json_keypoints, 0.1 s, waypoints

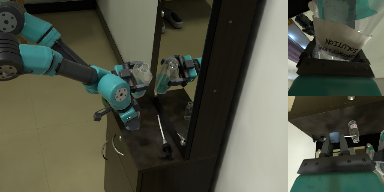R 895 -74 90, 41 9 -91, -21 98 1, 22. L 954 121 152, 99 15 2, -14 88 46, 84. Camera 643 -1311 1254, 17 75 -63, 98 -16 8
{"right": {"points": [846.8, -85.1, 198.8, 899.7, -94.6, 89.5, 891.1, -53.4, 89.8]}, "left": {"points": [835.5, 102.4, 149.7, 946.5, 166.7, 175.3, 961.6, 75.2, 127.9]}}

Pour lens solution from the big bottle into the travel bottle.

{"right": {"points": [846.7, -82.2, 201.6, 897.8, -89.4, 91.7, 890.5, -53.9, 91.9]}, "left": {"points": [831.7, 101.1, 144.8, 945.5, 156.2, 173.4, 956.2, 73.2, 121.7]}}
